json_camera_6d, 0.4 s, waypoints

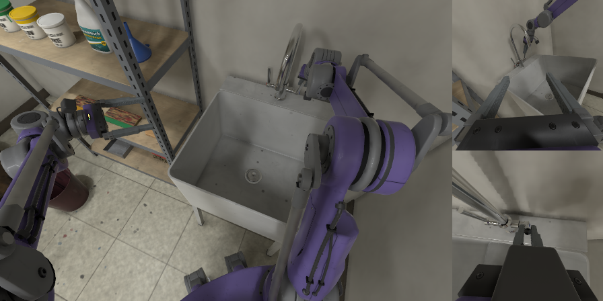R 305 -266 835, 12 -7 99, 93 35 -9, 13. L -225 -103 582, 89 -24 39, 37 87 -32, 80. Camera 1000, 0 -53 -85
{"right": {"position": [0.305, -0.266, 0.835], "rotation": [0.339, -0.935, -0.103, 0.933, 0.348, -0.086], "gripper": 0.013}, "left": {"position": [-0.225, -0.103, 0.582], "rotation": [0.263, -0.430, -0.864, 0.371, 0.871, -0.321], "gripper": 0.080}}

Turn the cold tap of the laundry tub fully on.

{"right": {"position": [0.290, -0.217, 0.843], "rotation": [0.253, -0.946, -0.204, 0.958, 0.275, -0.086], "gripper": 0.010}, "left": {"position": [-0.225, -0.103, 0.582], "rotation": [0.264, -0.430, -0.863, 0.372, 0.871, -0.320], "gripper": 0.080}}
